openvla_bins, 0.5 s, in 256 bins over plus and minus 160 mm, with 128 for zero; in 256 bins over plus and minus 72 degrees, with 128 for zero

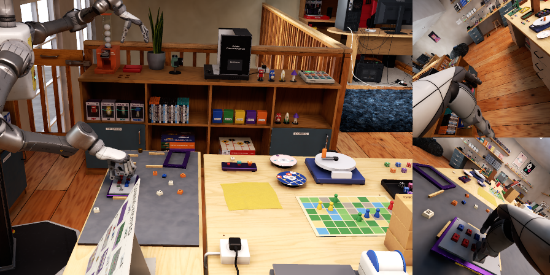R -311 156 1607, 16 92 37, 99 -13 -9, 10, tips 17 32 123, 18 69 124, 7 47 80, -11 43 71. L -362 -490 2149, -4 93 38, -93 11 -35, 104, tips 9 10 133, 25 -112 135, 6 -113 135, -11 -113 131. Base. Camera 804, 4 -93 -37

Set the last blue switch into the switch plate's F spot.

129 128 127 128 128 128 23 128 128 128 128 128 128 128 128 128 128 128 129 128 128 128 128 128 128 255 128 128 128 128 128 128 128 128 128 128 128 128 128 128 128
